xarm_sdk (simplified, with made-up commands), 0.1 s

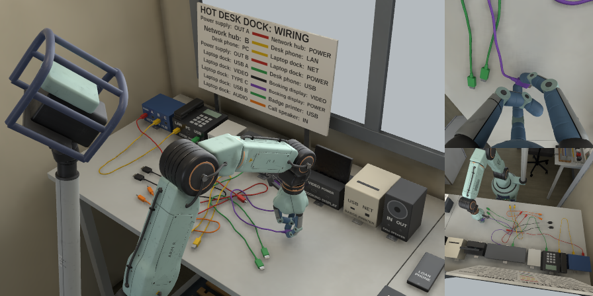R 462 -69 43, -8 7 -99, 71 -70 -10, 19, tips 0 28 102, 12 4 148, -11 4 148. Base. Camera -501 -759 1179, 59 56 -58, 65 -76 -7
arm.set_servo_cartesian([462.3, -69.4, 42.9, -174.2, 0.5, 45.2])
arm.set_gripper_position(114)
arm.move_thumb(0.0, 28.3, 102.3)
arm.move_index(11.7, 3.7, 147.6)
arm.move_middle(-11.4, 3.7, 147.6)
base.move(0.0, 0.0, 0.0)

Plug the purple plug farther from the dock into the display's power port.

arm.set_servo_cartesian([483.8, -71.4, 44.5, -176.7, 0.6, 54.5])
arm.set_gripper_position(99)
arm.move_thumb(0.0, 28.4, 101.7)
arm.move_index(-10.0, 2.3, 136.4)
arm.move_middle(10.3, 1.6, 136.3)
base.move(0.0, 0.1, 0.0)
